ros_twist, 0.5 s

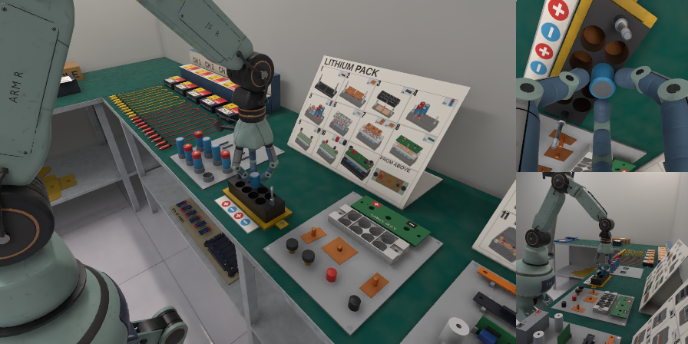R 417 -1 73, -2 1 -100, 100 -2 -2, 29, tips 0 -23 147, 20 11 147, -20 11 147. Base. Camera 73 -491 490, 48 67 -57, 79 -62 -5

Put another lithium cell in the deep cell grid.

twist: {linear: {x: 0.003, y: 0.045, z: 0.067}, angular: {x: 0.00, y: 0.00, z: 0.00}}
gripper: {position: 0.031}
thumb: {thumb_x: 0.000, thumb_y: -0.003, thumb_z: 0.000}
index: {index_x: 0.003, index_y: 0.001, index_z: 0.000}
middle: {middle_x: -0.003, middle_y: 0.002, middle_z: 0.000}
cmd_vel: {linear: {x: 0.000, y: 0.000}, angular: {z: 0.000}}
